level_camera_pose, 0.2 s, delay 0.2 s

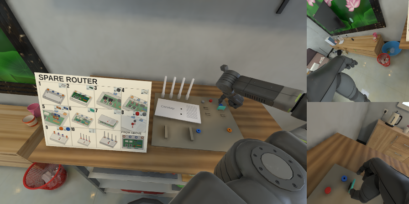R 431 459 485, 2 96 30, 100 0 -5, 28, tips 15 17 124, 15 76 126, 7 44 74, -10 41 66, -21 39 60. L -484 205 -153, 0 100 0, 76 0 -65, 96, tips 15 12 123, 21 -106 124, 4 -106 125, -13 -107 122, -28 -104 102. Base. Head -39 40. Camera 532, 5 70 71, 100 -7 0
R608615371502596530600500495028t500500500i500500500m500500500r500500500l500500500 L379551212500600500576500435096t500500500i500500500m500500500r500500500l500500500 B500500500 E500500

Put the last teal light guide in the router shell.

R608617371502595530600500494030t500498500i500502499m500500499l500500499
